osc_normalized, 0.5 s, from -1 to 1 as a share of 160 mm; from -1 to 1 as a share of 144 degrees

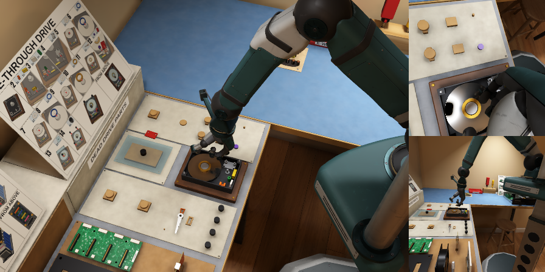R 389 373 85, 9 66 -75, -1 -75 -66, 27, tips 16 18 107, 16 76 108, 6 43 74. Base. Camera -340 606 1145, 59 -19 -79, -31 -95 0

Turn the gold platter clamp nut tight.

[0.005, -0.006, -0.022, 0.007, -0.060, 0.209, 0.47, 0.000, 0.000, 0.000, 0.000, 0.000, 0.000, 0.000, 0.000, 0.000, 0.000, 0.000, 0.000]
